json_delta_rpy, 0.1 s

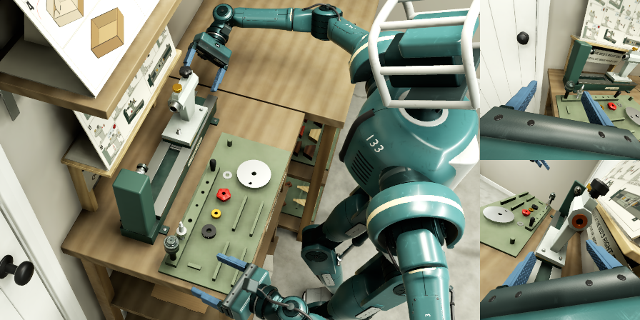R 514 -361 162, 28 90 -34, 76 1 65, 97. L 445 257 196, 83 -49 -26, -51 -86 -1, 86. Base. Camera 406 776 1324, -1 -59 -80, -100 -3 4

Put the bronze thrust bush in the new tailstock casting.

{"right": {"position": {"x": 1.9, "y": 1.1, "z": -11.7}, "rotation": {"roll": -1.2, "pitch": 7.7, "yaw": -3.3}}}
